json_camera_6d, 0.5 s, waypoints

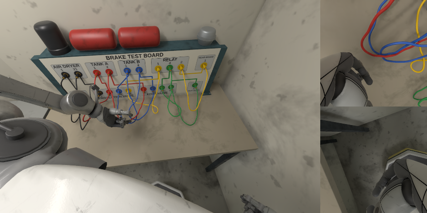R 322 352 481, -64 -42 64, 25 67 70, 9, tips 17 33 122, 18 69 124, 7 47 80, -11 44 71. L -140 56 593, 96 12 25, 28 -55 -79, 31, tips 14 -18 123, 17 -83 124, 7 -47 80, -11 -43 72. Base. Head 22 52. Camera 697, 0 -62 -78
{"right": {"position": [0.322, 0.352, 0.481], "rotation": [0.723, -0.610, 0.325, 0.255, 0.671, 0.696], "gripper": 0.009, "thumb": [0.017, 0.033, 0.122], "index": [0.018, 0.069, 0.124], "middle": [0.007, 0.047, 0.080], "ring": [-0.011, 0.044, 0.071]}, "left": {"position": [-0.140, 0.056, 0.593], "rotation": [-0.041, -0.824, 0.565, 0.275, -0.553, -0.786], "gripper": 0.031, "thumb": [0.014, -0.018, 0.123], "index": [0.017, -0.083, 0.124], "middle": [0.007, -0.047, 0.080], "ring": [-0.011, -0.043, 0.072]}, "base": [0.000, 0.000, 0.000], "head": [0.381, 0.901]}

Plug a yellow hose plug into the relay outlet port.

{"right": {"position": [0.322, 0.352, 0.481], "rotation": [0.723, -0.610, 0.324, 0.254, 0.671, 0.696], "gripper": 0.009, "thumb": [0.017, 0.033, 0.122], "index": [0.018, 0.069, 0.124], "middle": [0.007, 0.047, 0.080], "ring": [-0.011, 0.044, 0.071]}, "left": {"position": [-0.149, 0.066, 0.595], "rotation": [-0.046, -0.813, 0.580, 0.213, -0.576, -0.790], "gripper": 0.031, "thumb": [0.014, -0.018, 0.123], "index": [0.017, -0.084, 0.125], "middle": [0.007, -0.047, 0.080], "ring": [-0.011, -0.044, 0.071]}, "base": [0.000, 0.000, 0.000], "head": [0.381, 0.900]}
